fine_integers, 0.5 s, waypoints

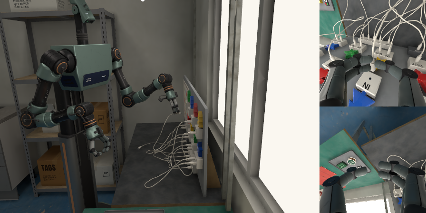R 334 -263 219, 37 0 -93, 0 100 0, 22, tips 0 -20 129, 12 19 131, -12 19 131. L 544 201 305, 42 -27 -87, -34 84 -42, 4, tips 0 12 131, 12 -8 129, -12 -11 132. Base. Camera 1029 -1083 740, -41 87 -27, 91 41 -3
33401,-26257,21873,-10,27585,-53,2214,0,-1992,12948,1151,1941,13058,-1152,1923,13081,54438,20119,30485,-6022,26646,-5139,434,0,1211,13052,1152,-808,12949,-1151,-1057,13189,0,0,0

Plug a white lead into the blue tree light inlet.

33310,-26139,21927,-15,27579,-47,2227,0,-1983,12908,1151,1918,13046,-1152,1915,13089,55508,19885,30785,-5751,26663,-5212,0,0,-398,11937,1152,200,12329,-1152,531,12273,15,5,-1
